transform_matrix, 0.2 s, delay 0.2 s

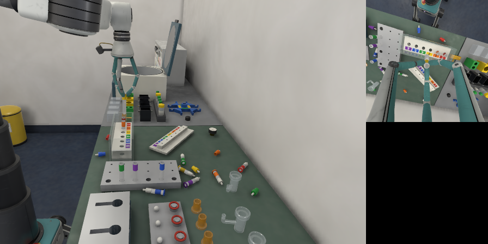R 455 122 242, 2 -1 -100, 18 98 0, 9, tips 0 -12 197, 8 5 197, -10 5 198. Base. Camera 569 -812 541, 13 91 -40, 99 -11 8
matrix: -0.983 0.182 0.016 0.455 0.182 0.983 -0.008 0.122 -0.017 -0.005 -1.000 0.242; gripper: 0.009; thumb: 0.000 -0.012 0.197; index: 0.008 0.005 0.197; middle: -0.010 0.005 0.198
base: 0.000 0.000 0.000

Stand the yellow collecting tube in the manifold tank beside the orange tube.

matrix: -1.000 0.006 0.016 0.443 0.006 1.000 -0.003 0.137 -0.016 -0.003 -1.000 0.176; gripper: 0.015; thumb: 0.000 0.007 0.190; index: -0.014 -0.007 0.186; middle: 0.015 -0.013 0.184
